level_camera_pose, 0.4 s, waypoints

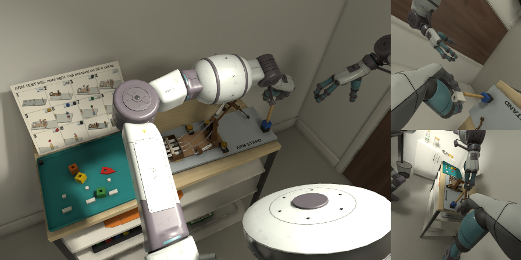R 606 793 904, -1 100 0, -100 -1 -1, 119, tips 21 -14 152, 30 130 154, 6 130 155. L 333 775 885, -13 90 42, -94 2 -34, 25, tips 21 -36 153, 33 -81 155, 9 -81 154. Base. Camera 1015, 3 75 67, 100 -4 0
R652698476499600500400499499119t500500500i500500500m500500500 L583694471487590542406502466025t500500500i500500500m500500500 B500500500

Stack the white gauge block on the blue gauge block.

R651698476 L588695474486589543406502465010t501487497i499506498m500505498
